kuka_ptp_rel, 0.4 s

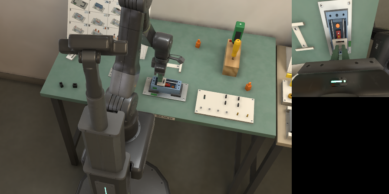R joints 9 30 118 -1 35 82, 351 -117 80, -7 0 -100, -100 0 7, 9. Torso joints 509. Base. Camera -758 -253 1432, 59 11 -80, 20 -98 2

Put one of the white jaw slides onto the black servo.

PTP_REL {A1 0.04, A2 0.74, A3 -0.31, A4 -0.01, A5 -0.43, A6 -0.03}
GRIP(0.0)
